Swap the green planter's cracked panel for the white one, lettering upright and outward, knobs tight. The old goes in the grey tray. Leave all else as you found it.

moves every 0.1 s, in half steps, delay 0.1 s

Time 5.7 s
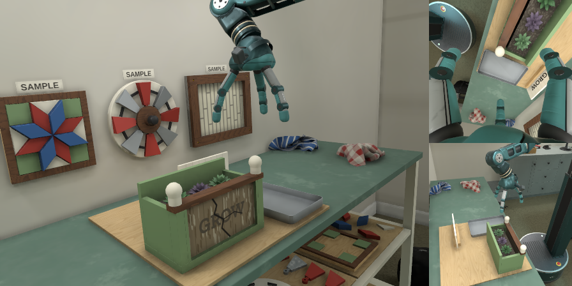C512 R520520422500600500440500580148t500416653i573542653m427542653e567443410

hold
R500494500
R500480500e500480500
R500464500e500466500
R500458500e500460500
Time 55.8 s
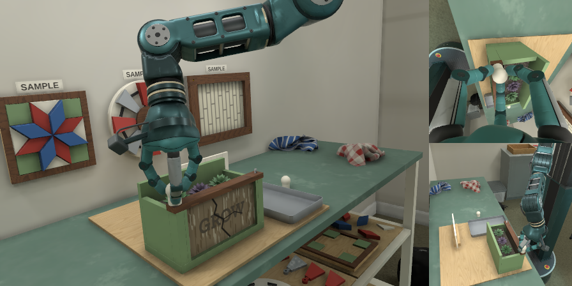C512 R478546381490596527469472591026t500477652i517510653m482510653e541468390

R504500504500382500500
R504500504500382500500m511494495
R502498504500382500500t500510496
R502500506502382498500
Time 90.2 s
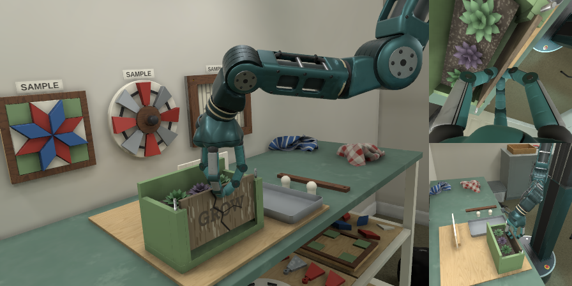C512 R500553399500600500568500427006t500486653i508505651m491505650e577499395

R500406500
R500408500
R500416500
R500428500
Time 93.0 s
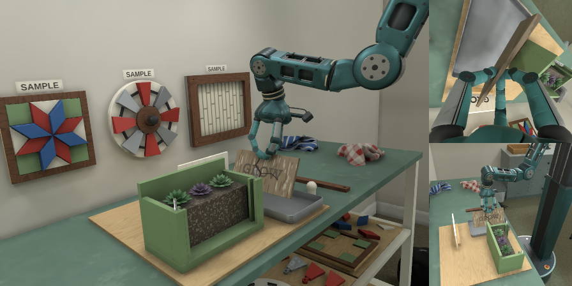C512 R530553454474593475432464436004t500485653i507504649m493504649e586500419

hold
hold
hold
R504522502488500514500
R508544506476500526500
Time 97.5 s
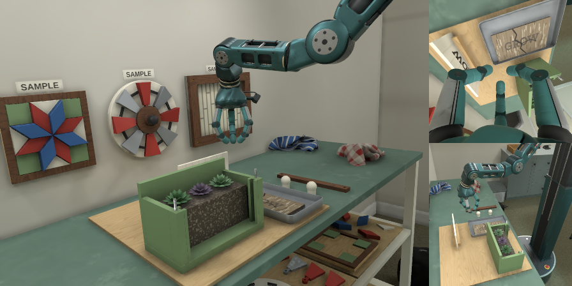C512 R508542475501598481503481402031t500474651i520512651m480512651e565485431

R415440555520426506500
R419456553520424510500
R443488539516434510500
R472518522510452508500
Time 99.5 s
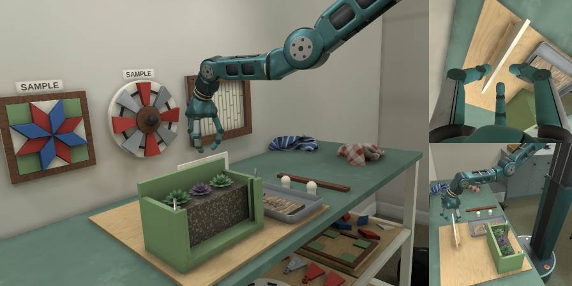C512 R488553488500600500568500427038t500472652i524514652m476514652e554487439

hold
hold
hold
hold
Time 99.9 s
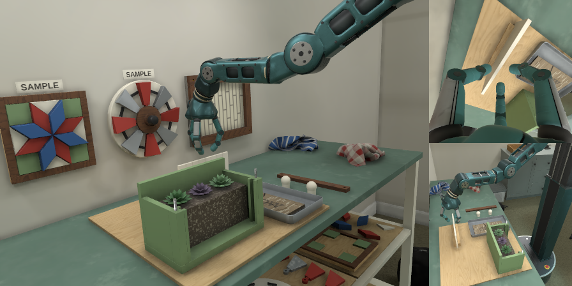C512 R488553488500600500568500427038t500472652i524514652m476514652e555490439

R502514500t500504500i497498500m503498500
R502528498t500510500i492495500m508495500
R502536498t500512500i490494500m510494500
R500534498t500512500i490494500m510494500
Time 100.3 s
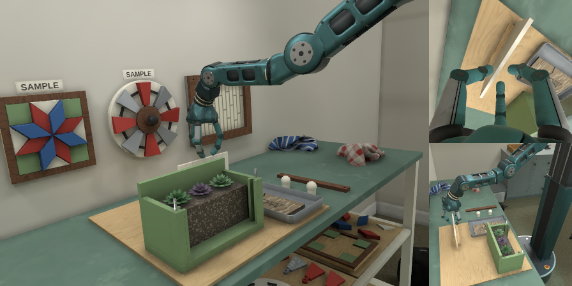C512 R488557488500600500568500427028t500478652i519511652m480511652e555490439

R500530500t500501499i498499499m502499499
R500524500t500505498i493496497m507496497
R500514500t500509495i488493493m512493493
Rt500513494i484491491m516491491
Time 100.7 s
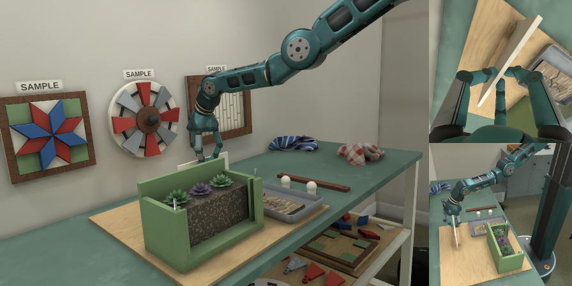C512 R488563488500600500568500427012t500485651i512507651m488507651e553488440

R500502500i488493493m512493493
Rt500513494i492495495m508495495
Rt500513494m507496496
Ri493495496m506495496
R500500500i494495496m506495496
Ri494495496m506495496
Ri494494496m506495496
Ri494494496m505494496
Ri495494496m505494496
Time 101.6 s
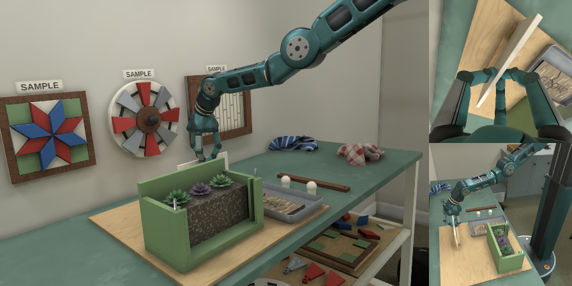C512 R488563488500600500568500427005t500485652i507504649m492504649e553487440

Ri495494496m505494496
R500498500i495493496m505494496
R500490500t500514493i495493496m504493496e502492500
R500474500i495493496m504493497e502476500
R500458500i496493496m504493497e502466500
R502448498i496492496m504493497e504468498
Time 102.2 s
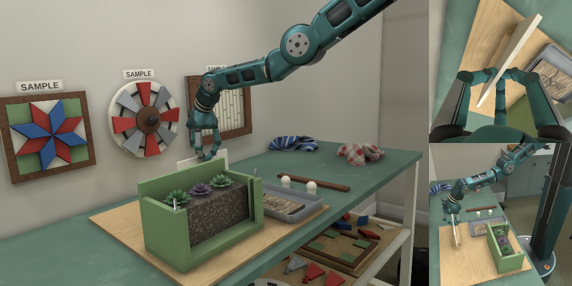C512 R488558488500600500568500427005t500485652i507504649m492504649e553483440

R502450498i496492496m504492496e504466498
R500456500i496492497m504492497e500460500
R500460500i497492497m503492497e500458502
R500462500i497492497m503492497e500456502
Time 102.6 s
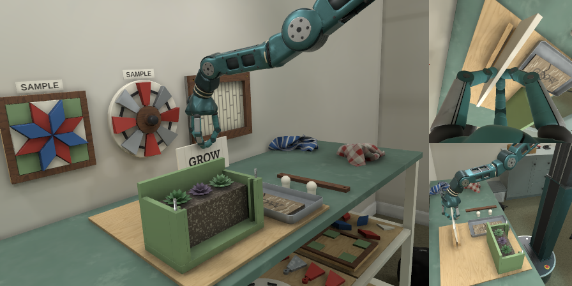C512 R488549488500600500568500427005t500485652i507504650m492504650e554477439

R500470500t500515492i497492496m503492496e496450504
R500484500i497492496m503492496e496466504
Ri497492496m502492496e498490502
Ri498492497m502492497
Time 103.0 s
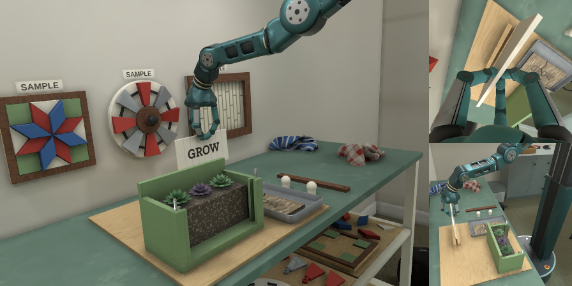C512 R488544488500600500568500427005t500485652i508504649m492504649e553468440

Ri498492497m502492497
Ri498492497m502492497
R500496498i498492497m502492497
R502482484i499491497m501492497
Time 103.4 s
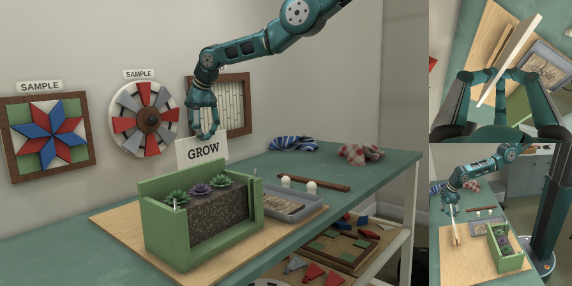C512 R488544488500600500568500427005t500485652i508504649m492504649e553468440

R504464466i499491498m501492498
R509452440502498500500i499491498m501492498
R511446416t500515492i499491498m501492498
R513448400502500498500i499491497m501491498
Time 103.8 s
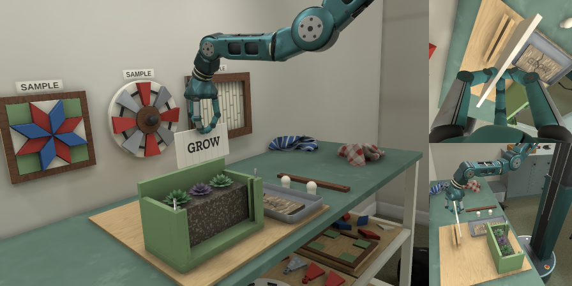C512 R489536479500600501568501427005t500485652i508504650m492505649e558478433

R513450392i499491497m501491498
R513454388i499491497m501491498
R513456388500500498500i499491497m501491497
R513460388502500498500i499491497m501491497
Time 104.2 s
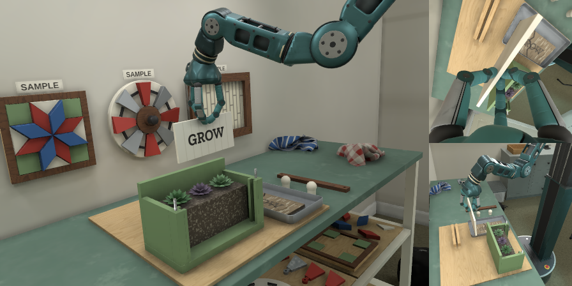C512 R492526455500600502568502427005t500485652i508504650m492505650e563488420

R513464386i499491497m501491497
R513468384i499491498m501492498
R513470382500500498500i499491498m501492498
R514476380502500498500i499491498m501492498
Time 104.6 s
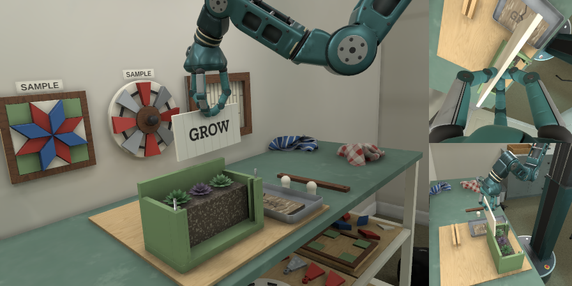C512 R496518430500600504568502427005t500485652i508504650m492505650e565492408

R514484380i499491497m501491497
R513500388502500498500i499491497m501491497
R513520398i499491497m501491497
R509536428i499491497m501492498
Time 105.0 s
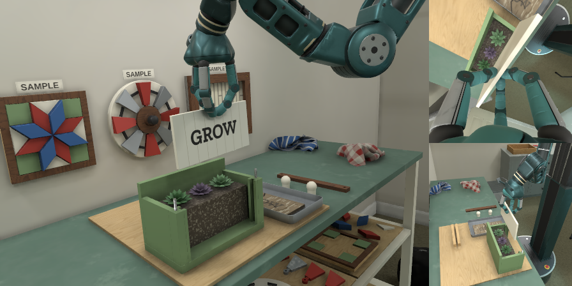C512 R499517405501600506568503427005t500485652i508504650m492504649e566493396

R504544468i499491497m501492498
R500536494i499491497m501492497
R500516500i499491497m501491497
R500502500500500500500i499491497m501491497
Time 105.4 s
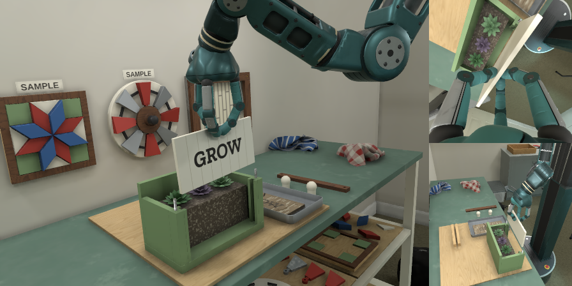C512 R500525398502600506568503427005t500485652i508504650m492505649e570495393

R500498500i499491498m501491498
Ri499491498m501491498
Ri499491498m501491498
Ri499491497m501491497
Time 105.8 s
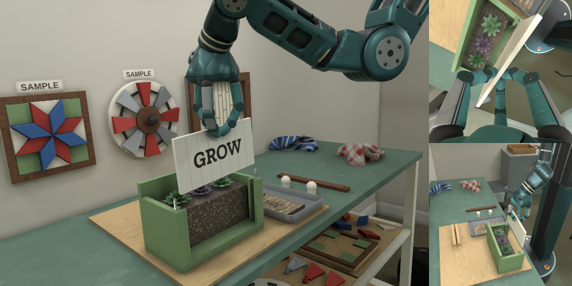C512 R499525398502600506568503427005t500485652i508504650m492505650e570495392

Ri499491497m501491497
Ri499491497m501491497
Ri499491497m501491498
Ri499491497m501491498
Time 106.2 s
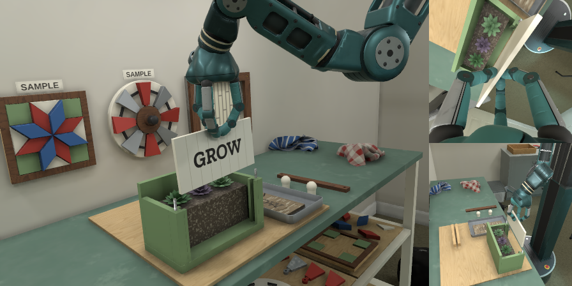C512 R499525398502600506568503427005t500485652i508504650m492504650e570495392

R500502500i499491497m501491497
R500504500502500500500i499491497m501491497
R500512500i499491497m501491497
R500520500i499491498m501491498
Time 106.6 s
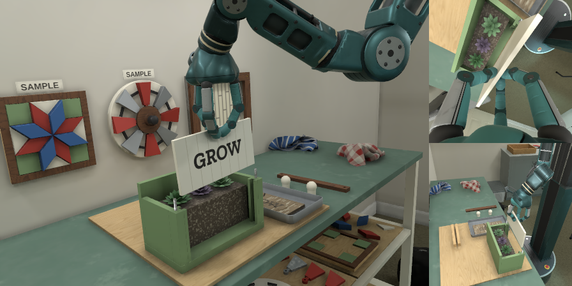C512 R499525398502600507568504427005t500485652i508504649m492504650e570495392

R500524500i499491498m501491498
R500524500i499491497m501491497
R500522500500500502500i499491497m501491497
R502518500i499491497m501491497
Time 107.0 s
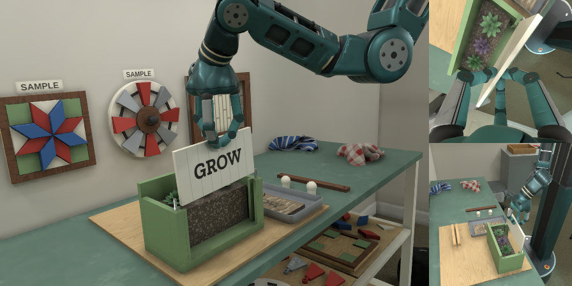C512 R499531398502600507568504427005t500485652i508504650m492504650e571496393

R500512498i499491497m501491497
R496506496i499491497m501491497
Ri499491497m501491497
R498500500i499491498m501491498
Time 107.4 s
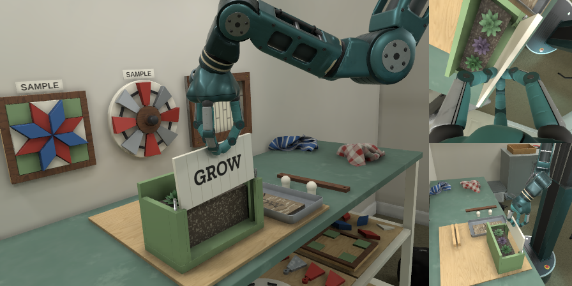C512 R499533398501600507568504427005t500485652i508504649m492504649e572496393

R500502502498500502500i499491498m501491498
R504504504496502506500i499491498m501491498
R506506504496502506500i499491497m501491497
R504504502496500504500i499491497m501491497
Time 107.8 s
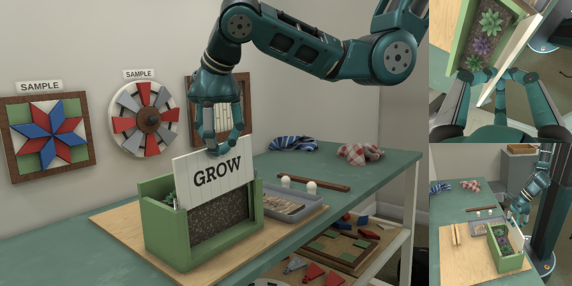C512 R499534398499600505568505426005t500485652i508504650m492505650e573497393

R502502502i499491497m501491497
Ri499491497m501491497
Ri499491497m501491497
Ri499491497m501491497
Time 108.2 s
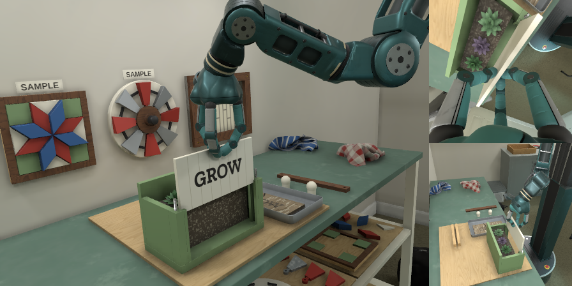C512 R499535398497600503568504427005t500485652i508504650m492504650e575498394

Ri499491498m501491498
Ri499491498m501491498
Ri499491498m501491498
Ri499491497m501491497
Ri499491497m501491497
R502514500i499491497m501491497
R502536502i499491497m501491497
